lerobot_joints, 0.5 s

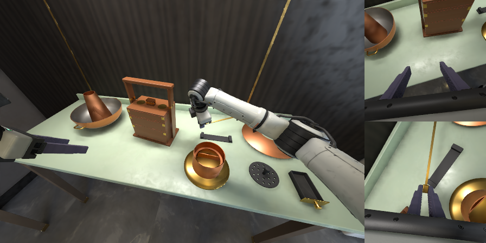R joints 72 20 -68 80 -135 98 131, 617 -153 109, 37 -20 -91, -92 -19 -33, 15. L joints 64 92 -57 126 -91 61 11, 451 334 197, 52 -24 -82, -42 -91 0, 80. Torso joints 347. Base. Head -6 40. Camera 155 -8 526, 76 -8 -64, -10 -100 0
{"right_j1.pos": 72.0, "right_j2.pos": 20.0, "right_j3.pos": -67.5, "right_j4.pos": 80.0, "right_j5.pos": -134.8, "right_j6.pos": 98.1, "right_j7.pos": 130.8, "right_grip.pos": 12, "left_j1.pos": 64.3, "left_j2.pos": 92.0, "left_j3.pos": -57.1, "left_j4.pos": 126.3, "left_j5.pos": -91.5, "left_j6.pos": 60.6, "left_j7.pos": 11.2, "left_grip.pos": 62, "t1.pos": 347.4, "forward.pos": 0.0, "left.pos": 0.0, "turn_left.pos": 0.0, "pan.pos": -5.6, "tilt.pos": 40.1}

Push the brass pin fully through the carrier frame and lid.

{"right_j1.pos": 72.9, "right_j2.pos": 29.3, "right_j3.pos": -65.7, "right_j4.pos": 89.2, "right_j5.pos": -126.4, "right_j6.pos": 95.2, "right_j7.pos": 110.1, "right_grip.pos": 0, "left_j1.pos": 64.3, "left_j2.pos": 92.0, "left_j3.pos": -57.1, "left_j4.pos": 126.4, "left_j5.pos": -91.6, "left_j6.pos": 60.7, "left_j7.pos": 11.3, "left_grip.pos": 62, "t1.pos": 347.5, "forward.pos": 0.3, "left.pos": 0.1, "turn_left.pos": 0.0, "pan.pos": -5.6, "tilt.pos": 40.1}
